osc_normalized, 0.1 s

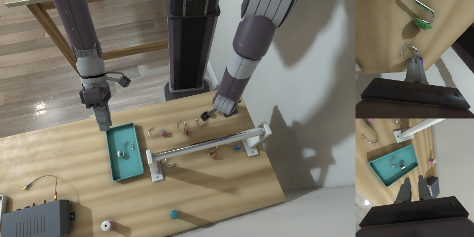R 433 -370 980, 68 0 -73, 73 0 68, 22. L 342 72 842, -37 32 -87, -92 -26 29, 1. Camera 681 -178 1557, -39 6 -92, 12 99 1

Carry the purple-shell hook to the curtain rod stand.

[-0.005, 0.026, 0.006, 0.084, 0.008, -0.063, 0.53, 0.010, -0.012, 0.079, 0.000, 0.000, 0.000, 1.00]
